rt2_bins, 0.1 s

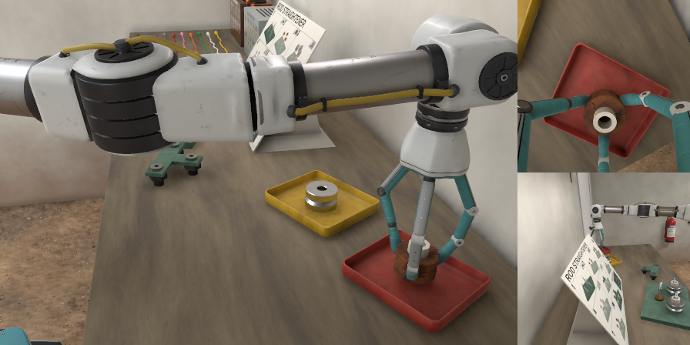R 584 -687 41, 0 0 -100, 0 -100 0, 51, tips 0 -30 198, 27 17 199, -29 17 199. Base. Camera 72 -1002 465, 53 71 -46, 80 -60 0

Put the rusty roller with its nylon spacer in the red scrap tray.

0 128 128 126 128 128 128 203 128 128 128 128 128 128 128 128 128 128 128 128
